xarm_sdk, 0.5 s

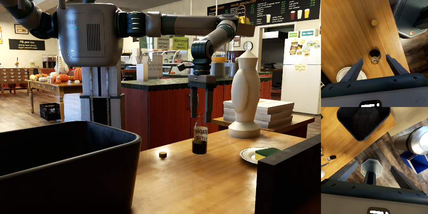R 523 5 1303, 0 0 -100, 0 -100 0, 128. L 367 540 906, 0 0 -100, -87 -50 0, 88. Camera 1407 470 1115, -98 -8 -16, -8 100 0
right.set_servo_cartesian([522.9, 5.3, 1303.0, 179.9, 0.1, 0.0])
right.set_gripper_position(850)
left.set_servo_cartesian([366.7, 540.2, 906.5, 179.8, 0.0, -60.2])
left.set_gripper_position(586)

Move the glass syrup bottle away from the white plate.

right.set_servo_cartesian([522.8, 5.3, 1303.0, 179.9, 0.1, 0.0])
left.set_servo_cartesian([366.0, 538.9, 851.9, 180.0, -0.1, -60.3])
